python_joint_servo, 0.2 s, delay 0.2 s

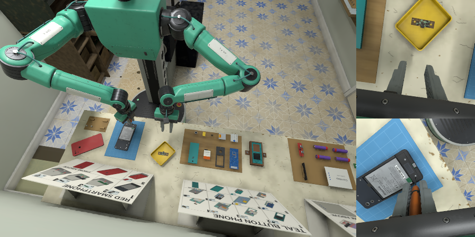R joints 101 9 -120 108 -88 60 -150, 453 32 890, 0 0 -100, -91 41 0, 15. L joints 62 59 -77 130 -126 84 70, 489 241 918, 33 0 -94, -1 -100 0, 31. Torso joints 658. Base. Camera 868 373 1751, -47 -9 -88, -15 99 -2
right.servo_j([1.758, 0.149, -2.086, 1.881, -1.531, 1.050, -2.622])
right.gripper.move(0.015)
left.servo_j([1.083, 1.025, -1.341, 2.277, -2.207, 1.466, 1.225])
left.gripper.move(0.031)
torso.move(0.658)
base.move(0.000, 0.000, 0.000)

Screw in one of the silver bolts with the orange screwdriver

right.servo_j([1.750, 0.148, -2.091, 1.875, -1.537, 1.046, -2.623])
right.gripper.move(0.000)
